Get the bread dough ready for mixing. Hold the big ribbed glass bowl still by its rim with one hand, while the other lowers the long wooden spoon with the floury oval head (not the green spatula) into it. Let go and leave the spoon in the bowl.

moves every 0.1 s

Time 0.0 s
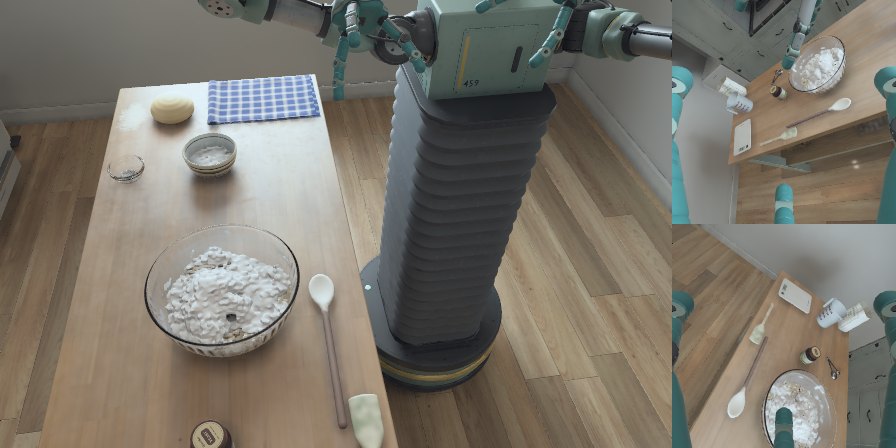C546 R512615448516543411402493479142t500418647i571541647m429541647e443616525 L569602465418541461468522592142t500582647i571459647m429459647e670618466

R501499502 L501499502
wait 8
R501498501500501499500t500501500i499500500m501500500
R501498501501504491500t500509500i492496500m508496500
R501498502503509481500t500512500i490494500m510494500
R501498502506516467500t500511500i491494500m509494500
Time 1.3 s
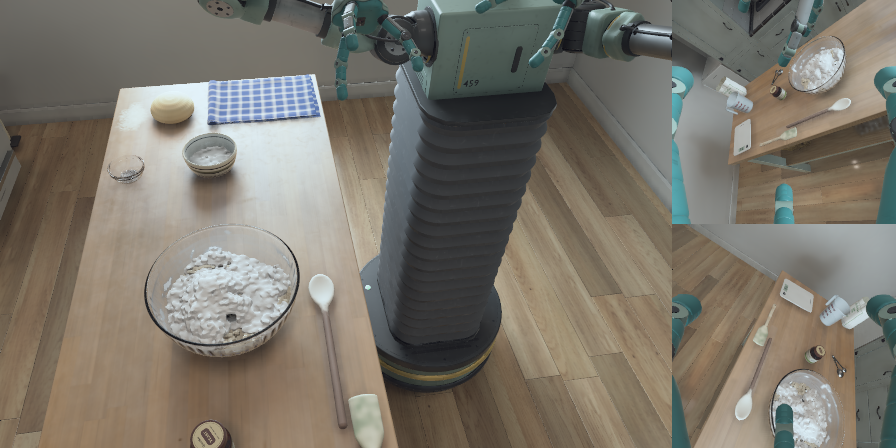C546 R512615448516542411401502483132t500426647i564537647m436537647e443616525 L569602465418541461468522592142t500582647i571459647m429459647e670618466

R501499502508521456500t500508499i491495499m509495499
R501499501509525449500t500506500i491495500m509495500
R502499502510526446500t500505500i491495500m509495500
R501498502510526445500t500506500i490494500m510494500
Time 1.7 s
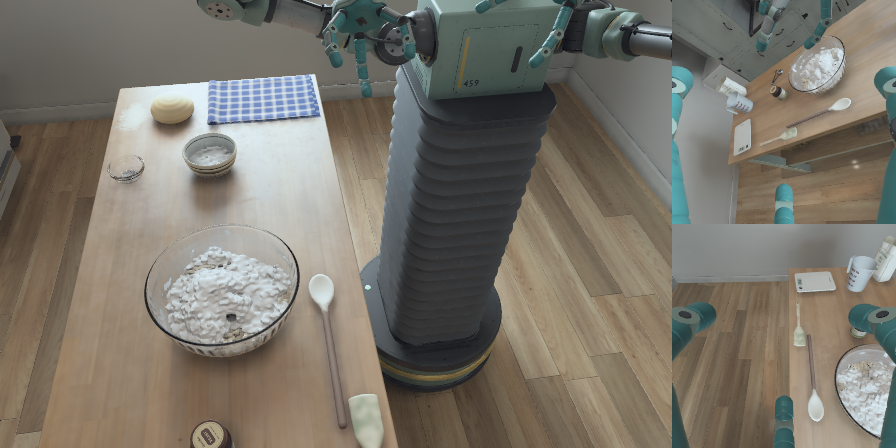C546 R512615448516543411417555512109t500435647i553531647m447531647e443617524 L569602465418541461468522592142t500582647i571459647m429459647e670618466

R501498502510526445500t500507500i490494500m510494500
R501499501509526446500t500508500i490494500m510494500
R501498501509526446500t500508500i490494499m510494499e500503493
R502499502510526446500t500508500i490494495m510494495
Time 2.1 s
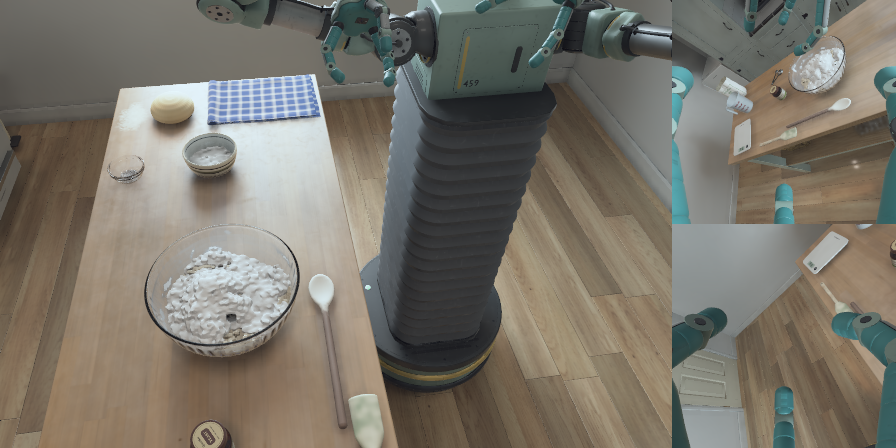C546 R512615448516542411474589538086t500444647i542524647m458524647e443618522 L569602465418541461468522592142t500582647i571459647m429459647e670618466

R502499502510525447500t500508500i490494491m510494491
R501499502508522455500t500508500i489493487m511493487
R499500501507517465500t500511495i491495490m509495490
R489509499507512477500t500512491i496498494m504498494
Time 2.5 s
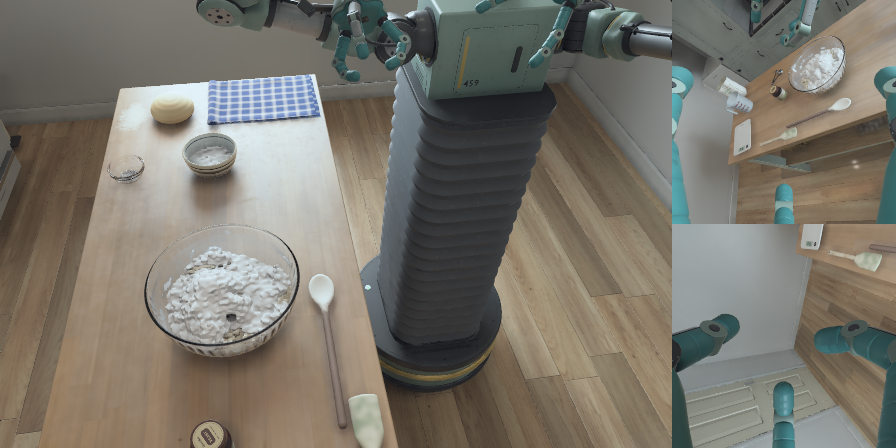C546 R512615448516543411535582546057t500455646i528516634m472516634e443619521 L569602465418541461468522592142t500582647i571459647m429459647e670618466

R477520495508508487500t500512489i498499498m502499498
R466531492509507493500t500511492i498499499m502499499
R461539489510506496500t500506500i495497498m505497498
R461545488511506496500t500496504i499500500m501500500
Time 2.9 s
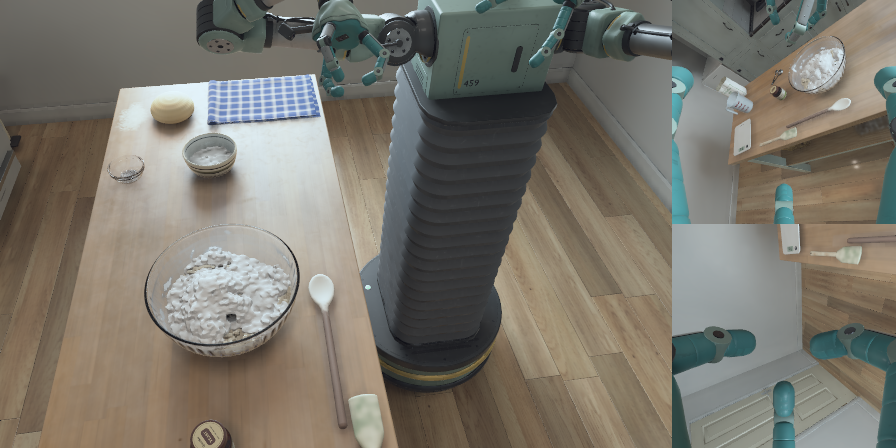C546 R502625445514550414550571549043t500469636i525514632m475514632e440635516 L569602465418541461468522592142t500582647i571459647m429459647e670618466

R463549488511507496500t500498500e502571479
R468553489511507496500t500502494i502501501m498501501e506566486
R472555489511508497500t500503496i498499499m502499499e507558495
R477558489512508497500t500501498i501500500m499500500
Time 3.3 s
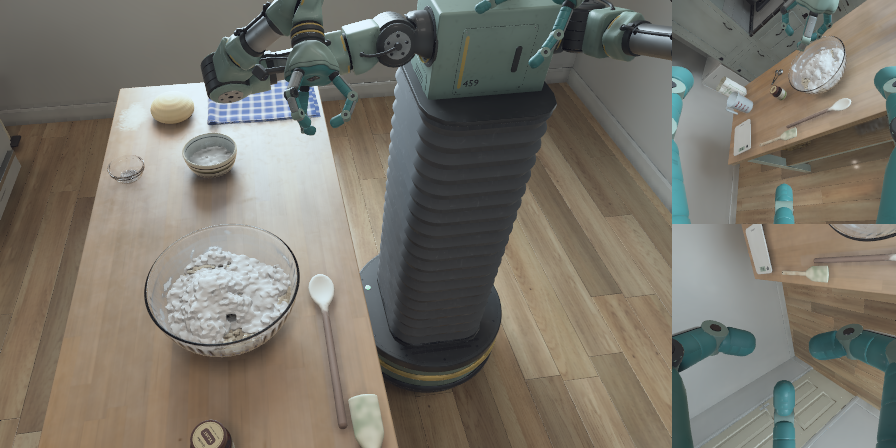C546 R490643441511560421558561554043t500468634i525515632m475514632e441659509 L569602464418541461468522592142t500582647i571459647m429459647e670618466

R482559489512508497500t500501499i499499499m501499499
R488560488512509497500i502501501m498501501
R495561486513510497500t500502499
R500559481514511496500
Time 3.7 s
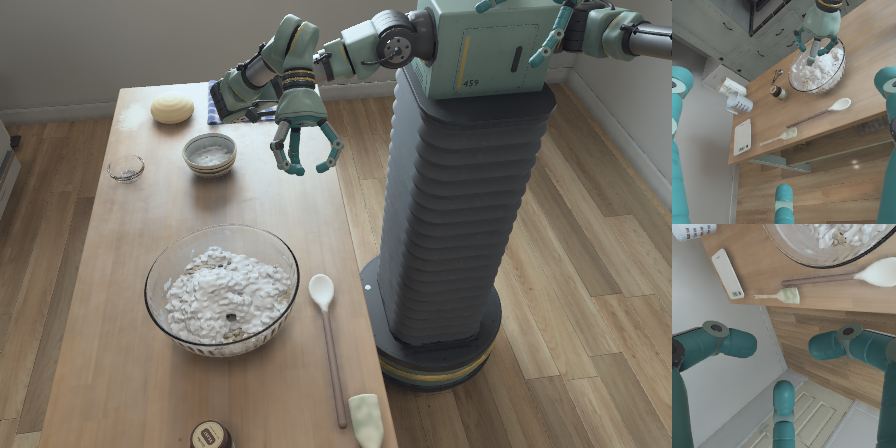C546 R485665436506571429566550556043t500469633i525515632m475514632e444672511 L569602465418541461468522592142t500582647i571459647m429459647e670618466

R504555476514512496500e499492494
R506543475513511497500e496476488
R506531476511510498500e494465486
R504522478509508498500e498470482
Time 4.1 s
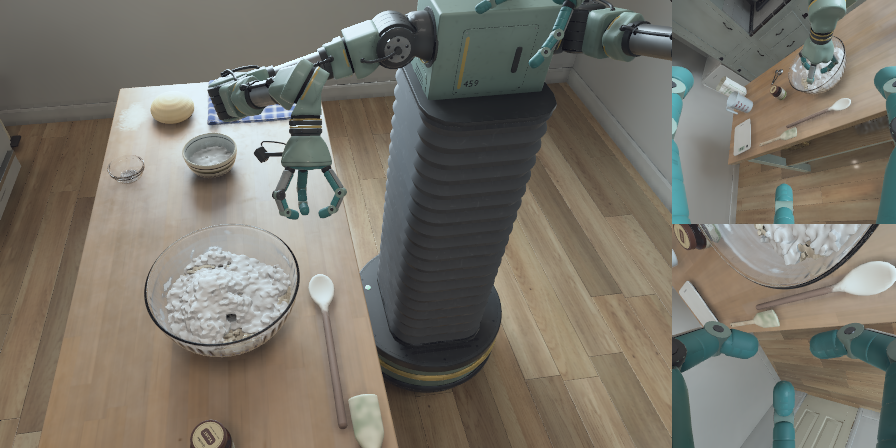C546 R486682428501581441575538554044t500470633i526515633m474515633e443666508 L569602465418541461468522592142t500582647i571459647m429459647e670618467

R503518479508508498500
R504517476508509498500
R508518473509510498500
R511518470511510498500
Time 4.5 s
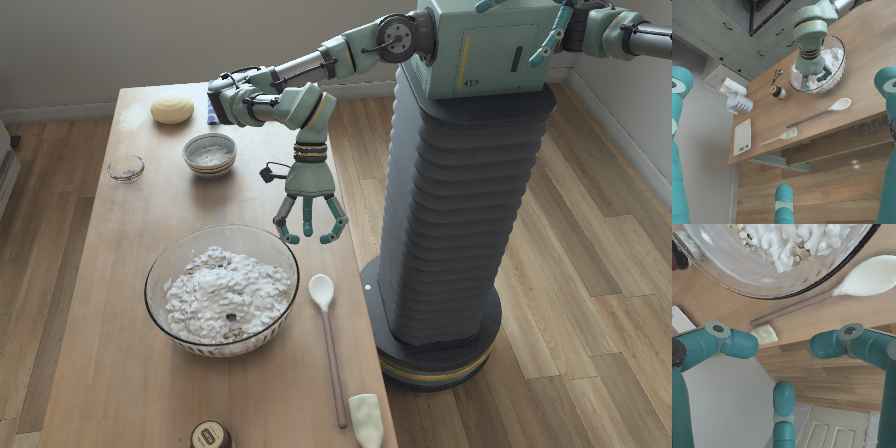C546 R487689419497587450581531549044t500470633i526515633m474515633e446665498 L569602465418541461468522592142t500582647i571459647m429459647e670617466

R514520466513512498500e528510448
R517521462514514499500e532500444
R519521460515516500500e536494443
R520521460515517500500e540491444
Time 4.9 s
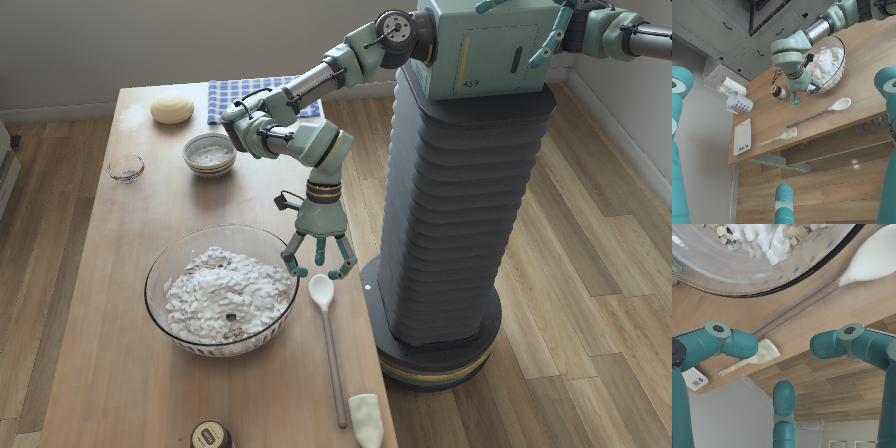C546 R492698407493594467589521540044t500470633i526515633m474515633e457666479 L569602464418541461468522592142t500582647i571459647m429459647e670617467

R520524462514517501500e542489448
R519529466514517502500e543489453
R515534474513516503500e540492461
R511538483511514503500e535498470
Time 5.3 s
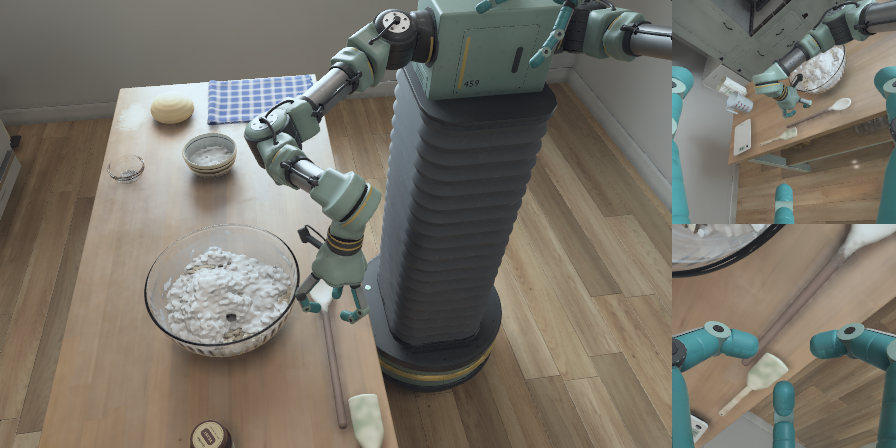C546 R498708394486598486595517525044t500470633i526515633m474515633e471662463 L569602465418541461468522592142t500582647i571459647m429459647e670617467

R506538494509512502500e525503481
R502534503506509502500e515506490
R500521506504506501500
R500509505
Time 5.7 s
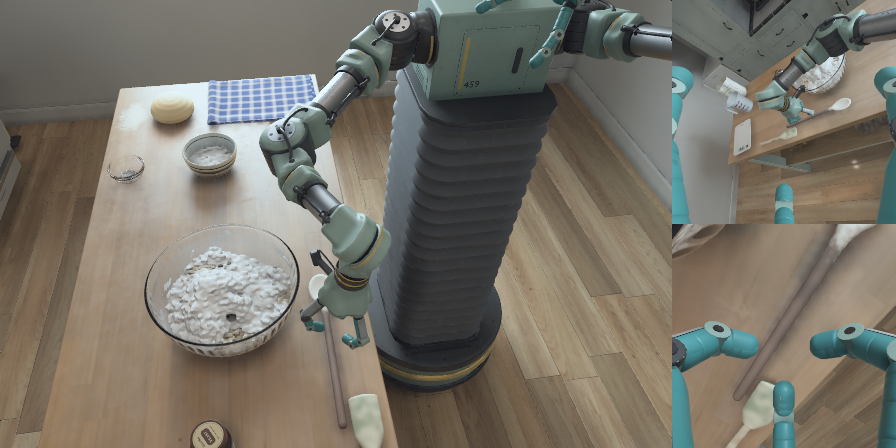C546 R499720394483598497597517514044t500470633i526515633m474515633e476663458 L569602465418541461468522592142t500582647i571459647m429459647e670617467

hold
hold
hold
hold
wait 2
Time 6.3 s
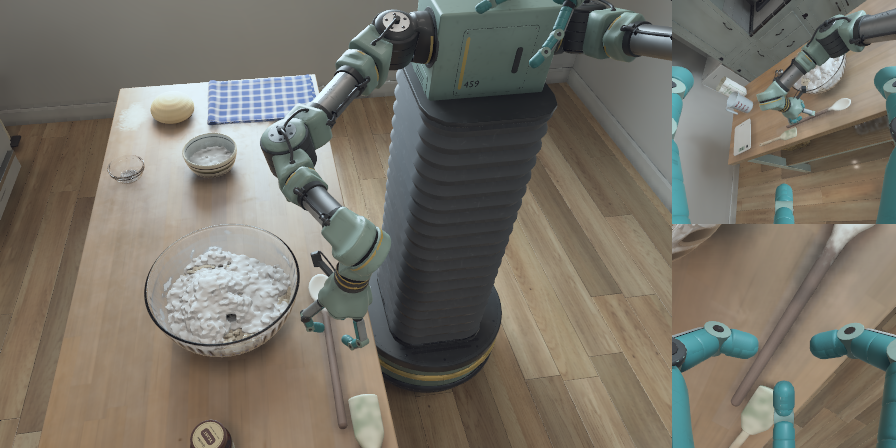C546 R499721394483599498598517514044t500470633i526515633m474515633e477664458 L569602465418541461468522592142t500582647i571459647m429459647e670617467

R501497502
hold
hold
hold
R500508502
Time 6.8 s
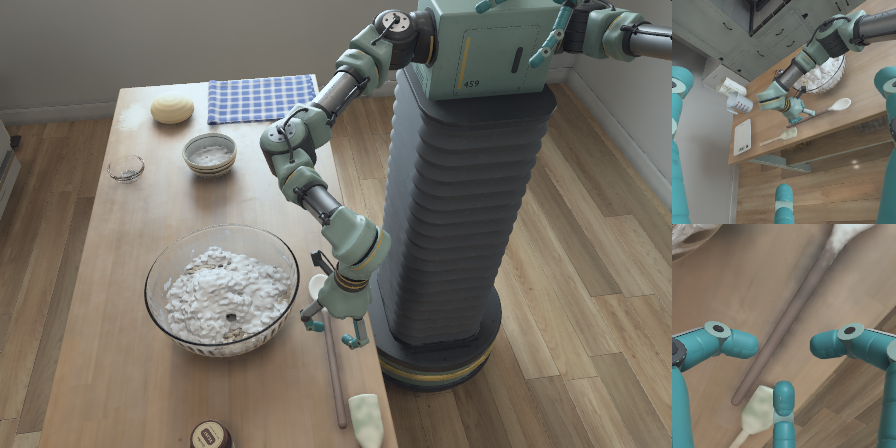C546 R499721394483599498598517514044t500470633i526515633m474515633e477664458 L569602465418541461468522592142t500582647i571459647m429459647e670617467

R500519501e504505499
R500530501e505506498
R499533500e506509499
R500531501e507513499
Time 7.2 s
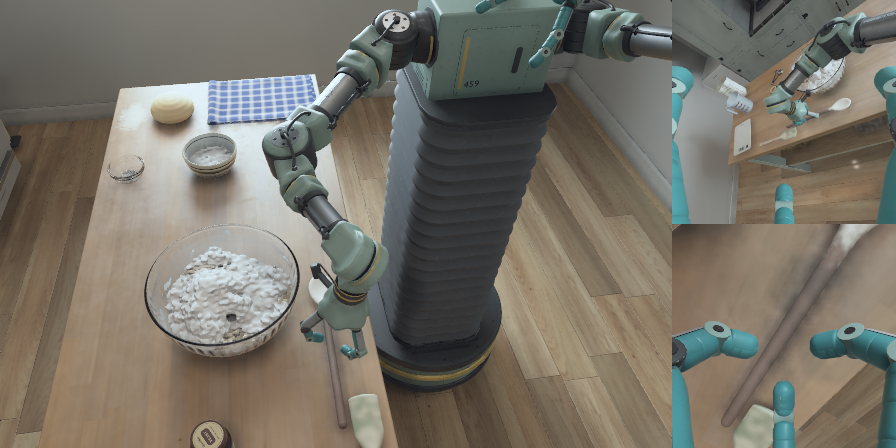C546 R499729394483599498598517514044t500470633i526515633m474515633e477665458 L569602465418541461468522592142t500582647i571459647m429459647e670617467

R500527502
R501520502
R501515501
R501508501
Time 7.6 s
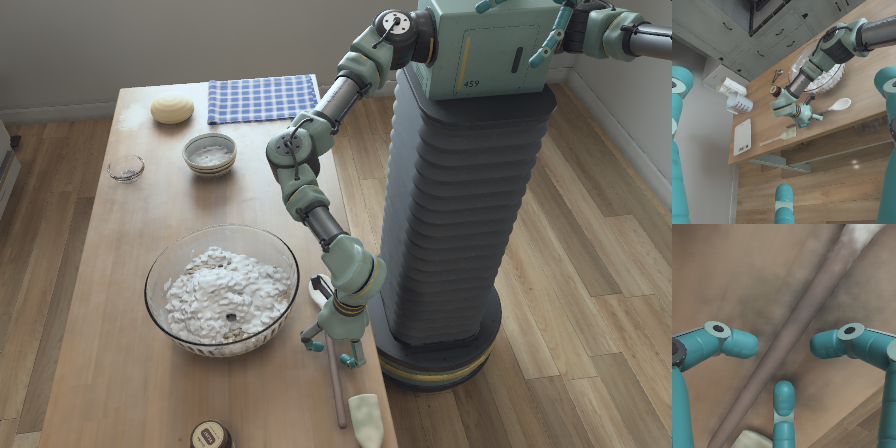C546 R498739394483599498598517514044t500470633i526515633m474515633e479670459 L569602465418541461468522592142t500582647i571459647m429459647e670617467

hold
hold
hold
R501499502t500506500i496498500m504498500
R501500502
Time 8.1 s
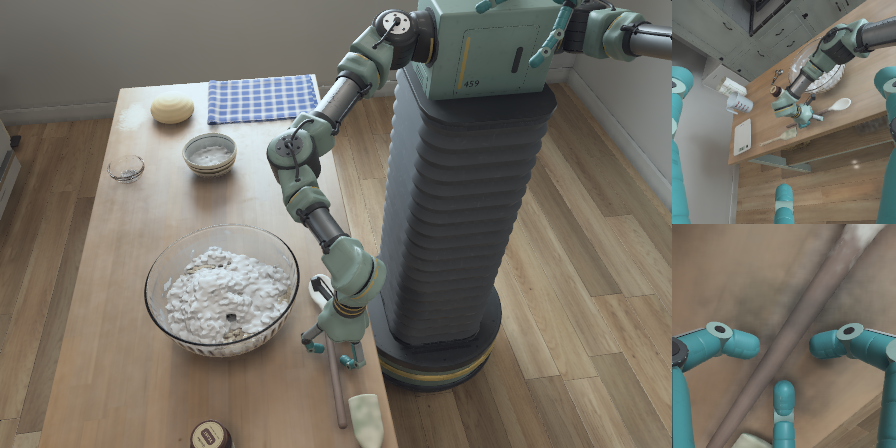C546 R498739394483599498598517514040t500473633i525514633m476514632e479670459 L569602465418541461468522592142t500582647i571459647m429459647e670617467

R501501501i496498500m504498500
Rt500504499i496498500m504498500
Rt500503500i496498501m504498501
R500500502i496498501m504498501
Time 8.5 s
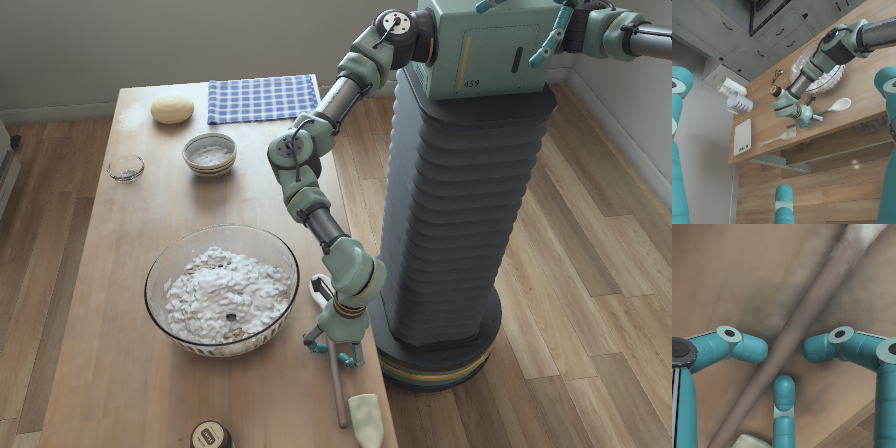C546 R499740394483599498598517514029t500478633i520511632m480511632e479671458 L569602465418541461468522592142t500582647i571459647m429459647e670617467

Rt500503500i496498500m504498500
Rt500503500i496498500m504498500
Rt500504500i496498500m504498500
Rt500499500i496498501m504498501
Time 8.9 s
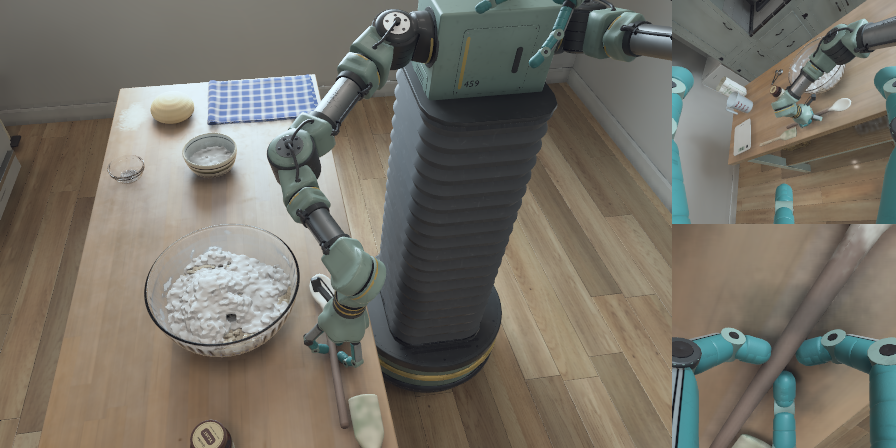C546 R498740394483599498598517514021t500480633i516509632m484509632e479671459 L569602465418541461468522592142t500582647i571459647m429459647e670617466

Ri501500501m504498501
Rm504497500
Ri502501500m504497500
Rm504497500
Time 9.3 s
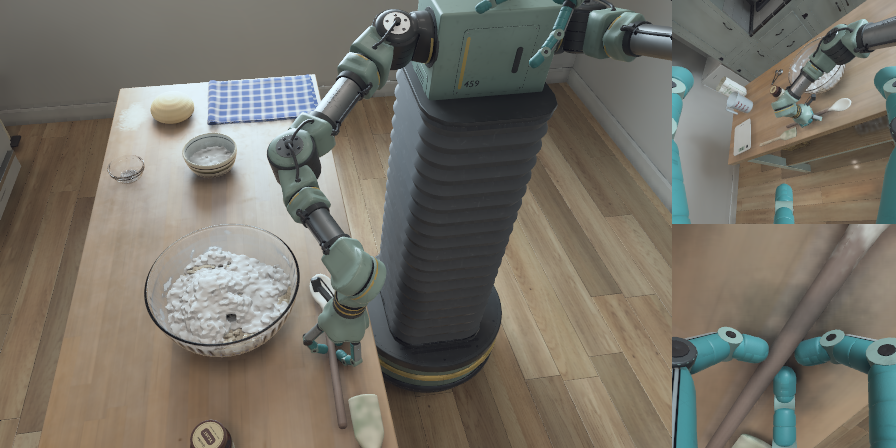C546 R499740394483599498598517514020t500478633i515509632m489507633e479671459 L569602465418541461468522592142t500582647i571459647m429459647e670617466

Rm504497500
Rm504497500
Rm504497500
R500499502m504497500 L500500501500500501500t500496500i496502500m504502500
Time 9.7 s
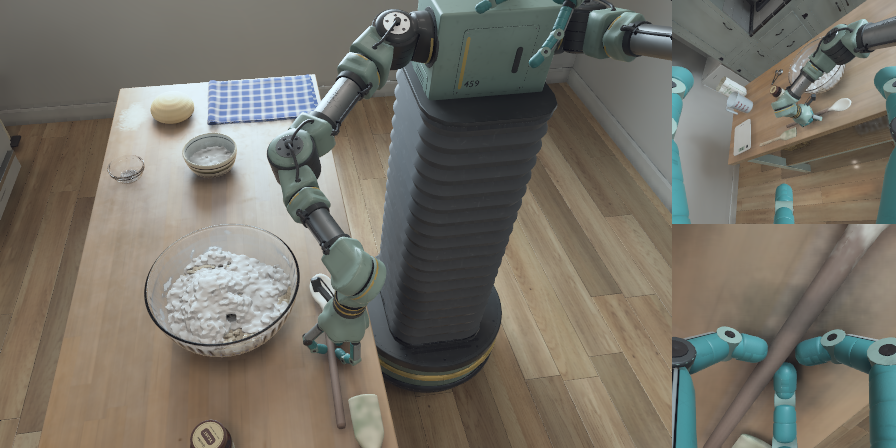C546 R499740394483599498598517514018t500477633i516509632m492506633e479671459 L569602465418541461468522592142t500582647i571459647m429459647e670617466

R501494502t500504498i498499499m501498498 L495506496504499503500t500488500i489506500m511506500
R501486502t500507497i495497497m504497496 L489513490509497506500t500488500m510506500
R502473501t500509495i491495495m507495493 L483522485514495509500t500490500i491506500m509506500
R502461500t500508496m507494493 L481528483516495511500t500493500i491506500m509506500
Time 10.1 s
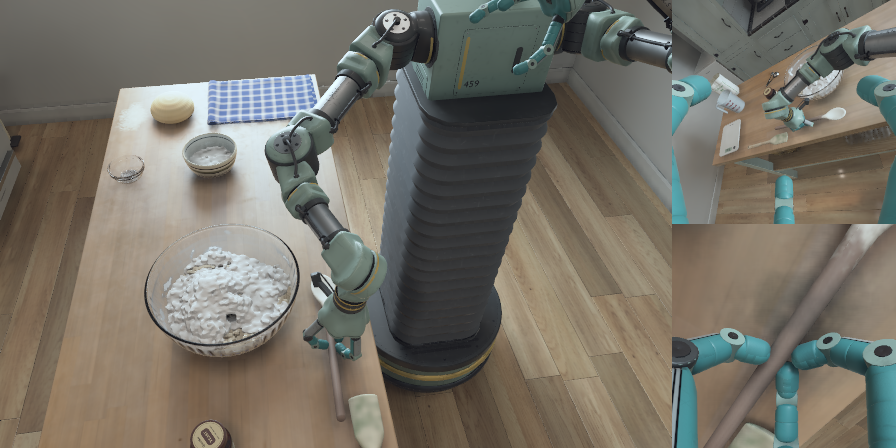C546 R499735394483599498598517514012t500480632i511508630m494507632e478669459 L564607461416540463463509592120t500568647i559466647m441466647e668622464

R503449501t500508496i494496496m507492494 L482533483518495512500t500495500i490506500m510506500
R503440503i496496497 L484535484518495513500t500495500i490505500m510505500
R503434505m505492495 L486536485519494513500t500494500i490505500m510505500
R501432507500499500500 L486537486519495512500t500493500i490506500m510505500e486558493
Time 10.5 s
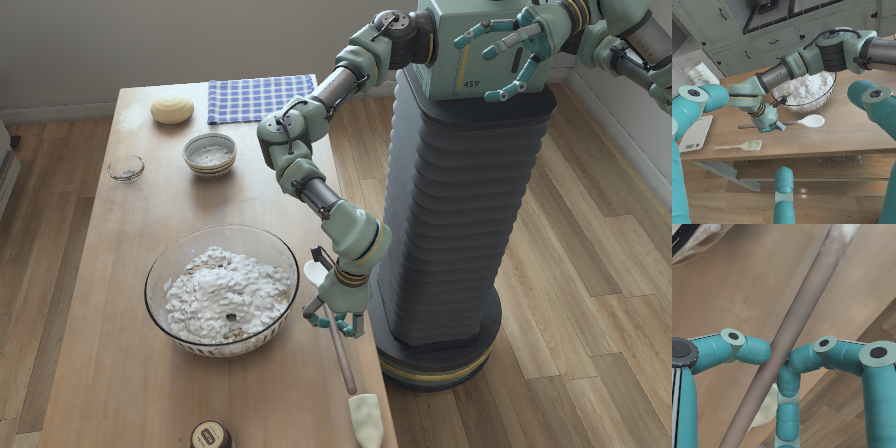C546 R499715394483599498598517514010t500480632i509507630m496507631e475658458 L558620454413535466458483589097t500561647i547473647m453473647e663639459

R500437509501495500500 L486537485519495511500t500492500i490506500m510506500e485559496
R497444511502490500500 L486538485519496511500t500492500i492505500m508505500e485560500
R496456511503484500500 L487538486519496511500t500491500i496502500m504503500e486560503
R496465510503480500500 L487539486519496511500t500491500i497502500m503502500
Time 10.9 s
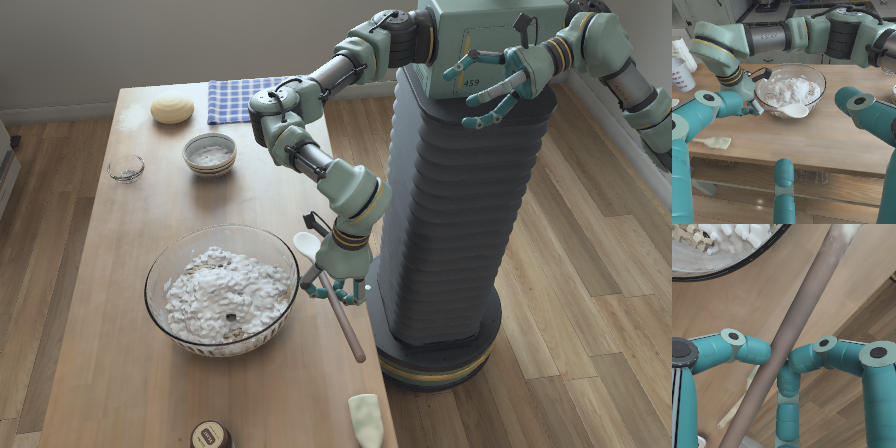C546 R498697397484599497595517527010t500480632i509507630m496507632e472646459 L553633449410531469458457580078t500551647i539478647m461478647e658659459

R495473510502478499500 L488539486519496511500t500491500
R495476510501477499500 L488538486520496511500t500498499i493504499m507504499
R493479511501477498500 L488538487520496511500t500490498i484509496m516509496
R493481512500477498500 L487539488520497510500t500497499i497502499m503502499
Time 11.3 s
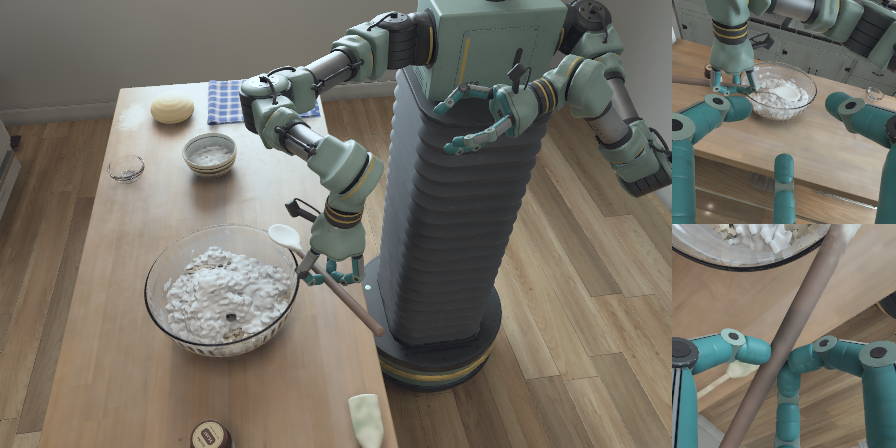C546 R496689400486599495584514552010t500480632i509507630m496507632e468641463 L548647444408526472462434565057t500542646i529483645m471483645e653678462

R492484513500477498500 L486539488520497510500t500498501i505497501m495497501
R492486514499477498500t500508496i498496498 L486538487520498510500t500502501
R490488514499477498500 L486538487520498510500e479545525
R489490514498477497500 L485537487520498510500
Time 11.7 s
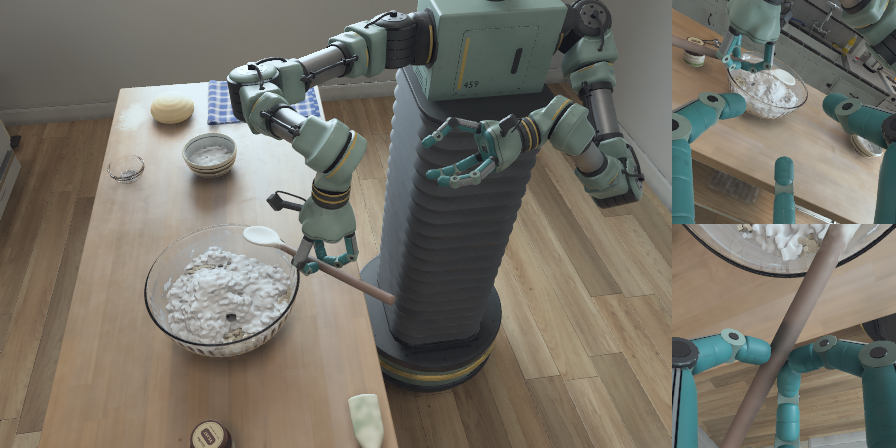C546 R493685404491599490567513573010t500480633i509507630m496507632e463639469 L543660439405521475469417546069t500543647i537479647m463479647e647695469

R489492515498478498500 L483537488520498509500
R488495515497478498500 L482537488521498509500
R488496516497478498500 L481535488521498509500
R487497515496477498500m504491494 L479532488520499509500
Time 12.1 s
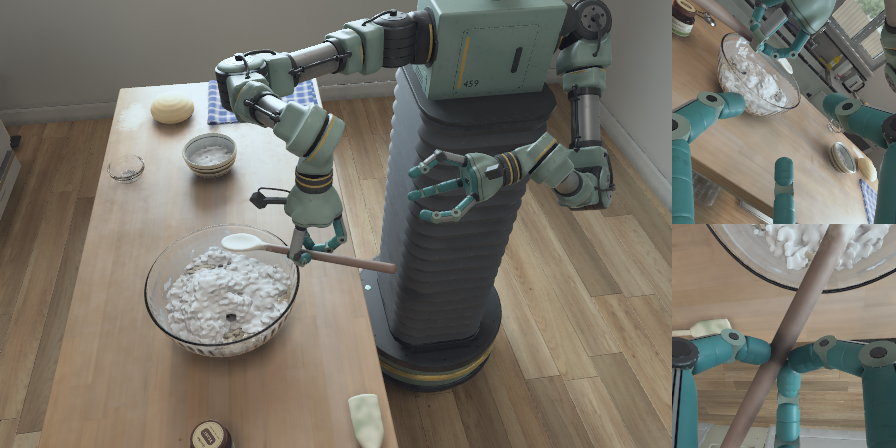C546 R488684409497599485546514588010t500480633i509507630m496507632e456639476 L536673434404517478478405523069t500543647i537479647m463479647e639706478

R487499516496477499500 L477527489519499508500
R487501516496477500500 L476522490517500507500
R487502516496477500500 L477515493515500506500
R486503516495478500500 L479509495512500505500
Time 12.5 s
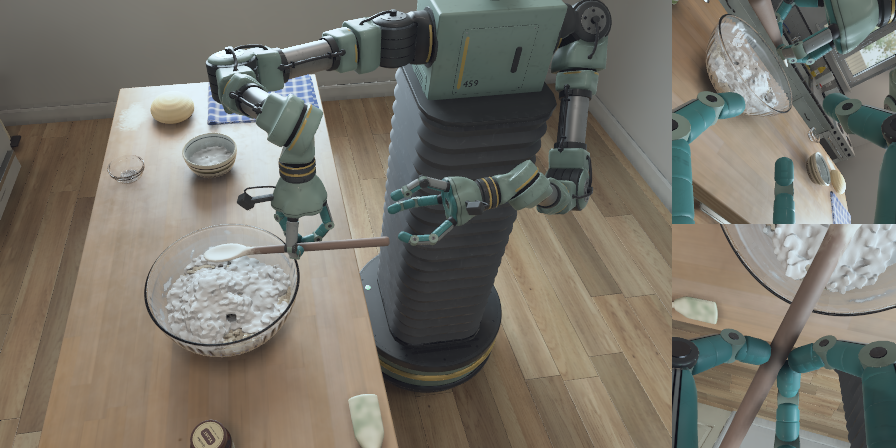C546 R483685414502598480520519596010t500480633i509507630m496507632e450641485 L528681430403513482486401503069t500543647i537479647m463479647e630711482

R486504516495479500500 L486503497508499503500
R486505516496480500500
R487506515497482501500
R488506514497484501500
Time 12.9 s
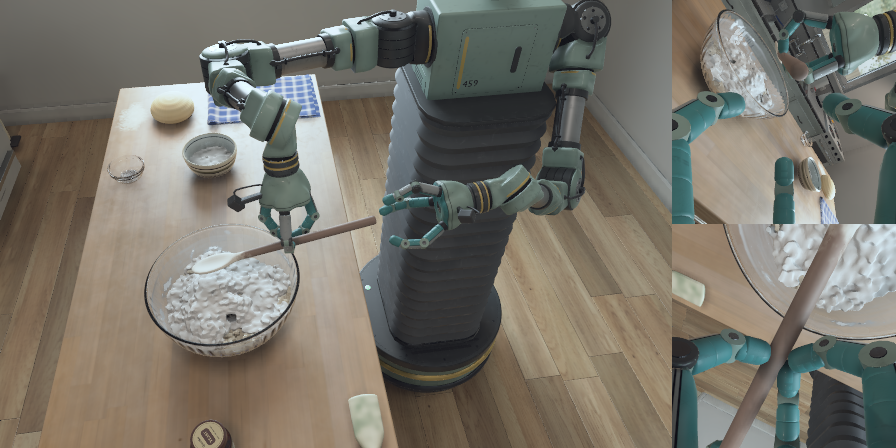C546 R478687418507597477497523597010t500480633i509507630m496507632e446643494 L525682430402512481488401497069t500543647i537479647m463479647e626711483

R489506513497487502500
R490505511498490502500
R494503508
L501499502
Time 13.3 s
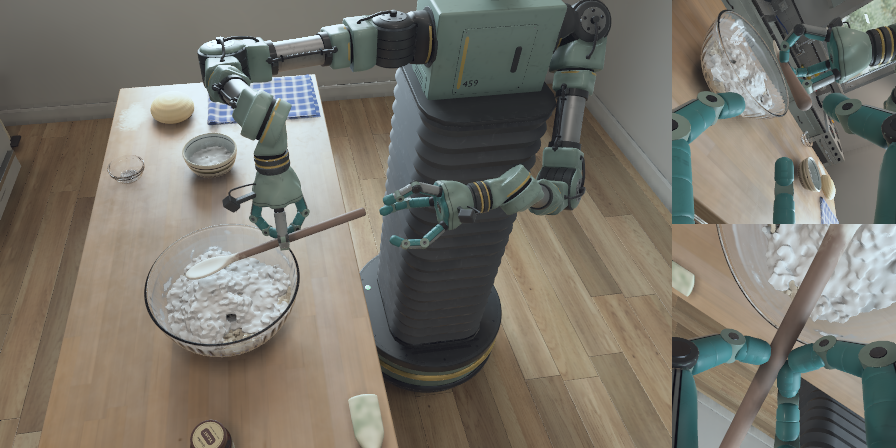C546 R475689421508597476486525596010t500480633i509507630m496507632e443644500 L525682430403512481488401497069t500543647i537479647m463479647e626711483

R500499503500499500500
Rt500508495i499496498m504490494
R501498501
hold
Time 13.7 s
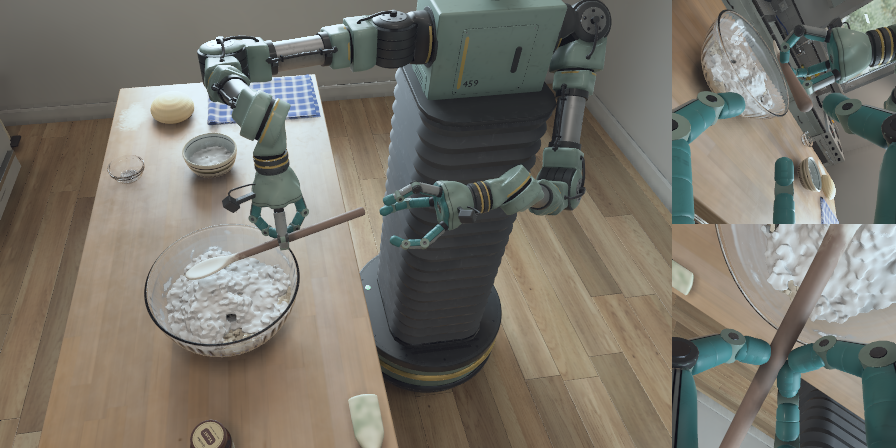C546 R475689422508597476485525596010t500480632i509507630m496507632e443644500 L525682430403512481488401498069t500543647i537479647m463479647e626711483

hold
L501497502
L502497503
hold
hold
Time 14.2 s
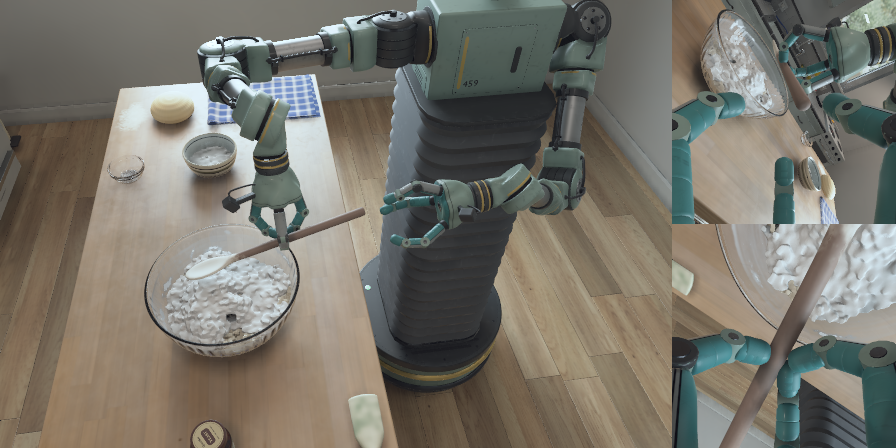C546 R475689421508597476485525596010t500480632i509507630m496507632e443644500 L525681430403512481488401498069t500543647i537479647m463479647e626711483

hold
L491494503500498498500t500498500i498501500m502501500
L481491504501497496500t500495500i495503500m505503500
Ri500496499 L471489504501495493500e481481485
L468491502502494492500t500495500i495503500m505503500e482476482
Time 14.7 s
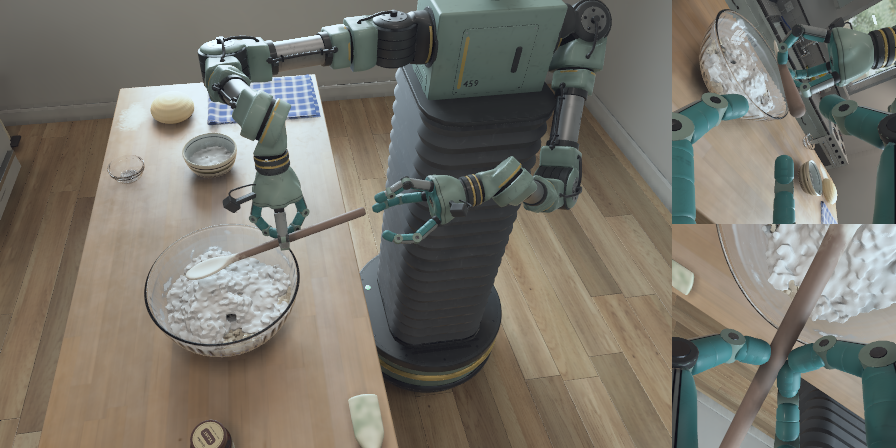C546 R475689421508597476485525596010t500480632i510507630m496507632e443644500 L520680431404516479484401496062t500539647i534481647m466481647e622708481

L468494500501494493500t500495500i495503500m505503500e484475482
L471497499t500495500i495503500m505503500e485477485
L478500498500498498500t500495500i495503500m505503500e489482489
L484501498t500495500i495503500m505503500e491487492
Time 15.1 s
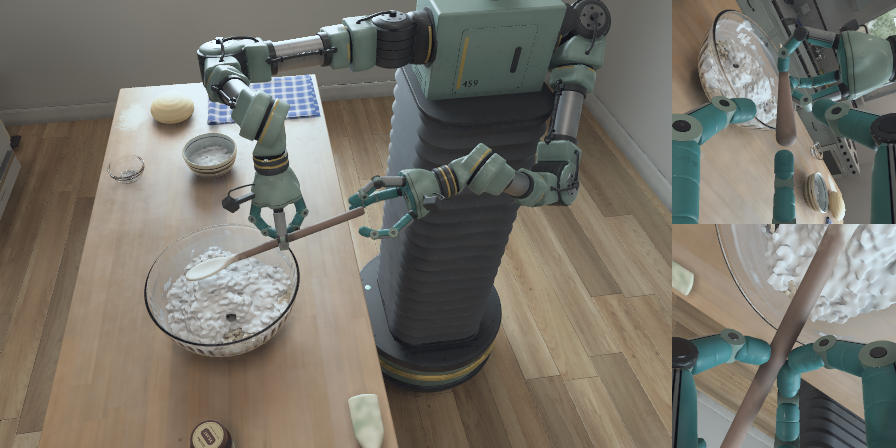C546 R475689421508597476485525596010t500480632i510507630m496507632e443644500 L509679430406523474478403494050t500533647i528484647m472484647e618701476

Lt500495500i495503500m505503500
Lt500495500i495503500m505503500
Lt500495500i495503500m505503500
L501498502t500495500i495503500m505503500
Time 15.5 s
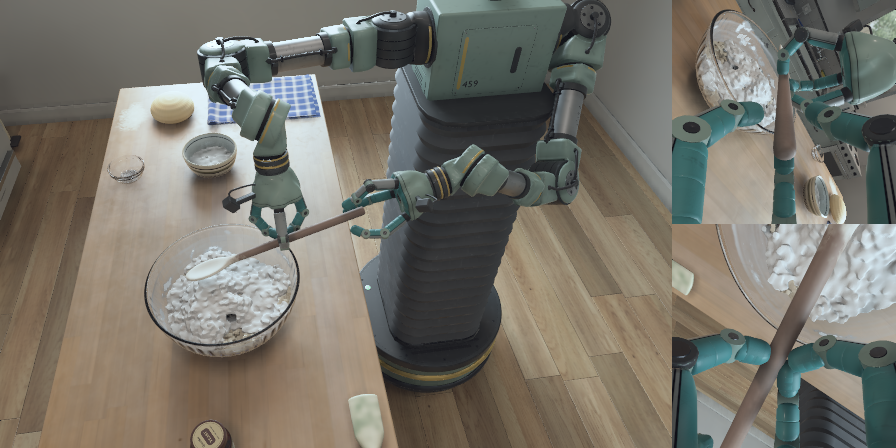C546 R475689421508597476485525596010t500480632i510507630m496507632e443644500 L507680429406523474478403494037t500527647i523487647m477487647e617699475

R501498502 Lt500495500i495503500m505503500
Lt500495500i495503500m505503500
Lt500495500i495503500m505503500
Lt500495500i495503500m505503500
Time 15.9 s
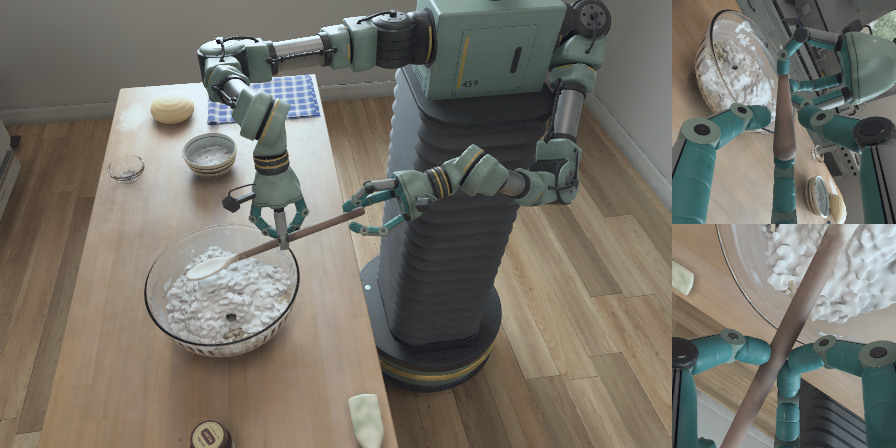C546 R475689422508597476485525596010t500480632i510507630m496507632e443644500 L507680429406523474478403494026t500522647i518490647m482490647e617699475

Rt500509495i500496500m503489494 Lt500495500i495503500m505503500
Lt500495500i495503500m505503500
Lt500495500i495503500m506503500
Lt500495500i494503499m506503499
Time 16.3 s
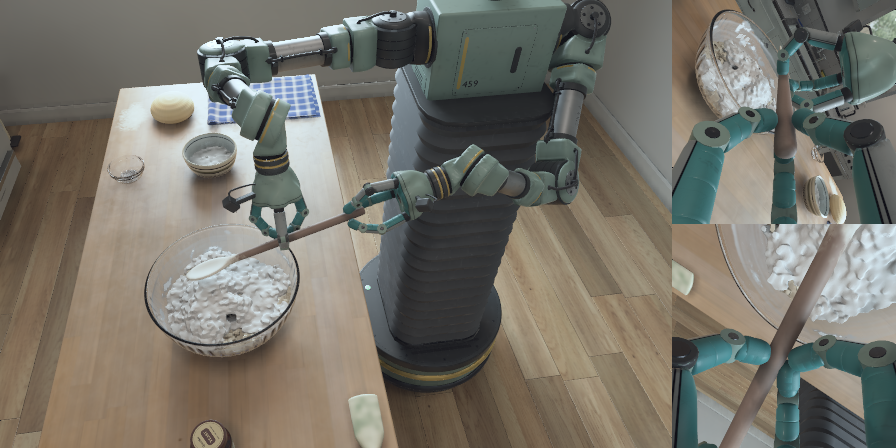C546 R475689422508597476485525596010t500480632i510507631m496506632e443644500 L507680429406523474478403494013t500516647i513493648m488493648e617699475

Lt500495497i492505495m508504495
Lt500485491i479512486m520512486
Lt500476484i469518474m530518474
Lt500474483i468518472m532518472
L501498502m531518473
Rt500507496i500497499m503492495 Li469518473
Rt500502499i500499500m501497499
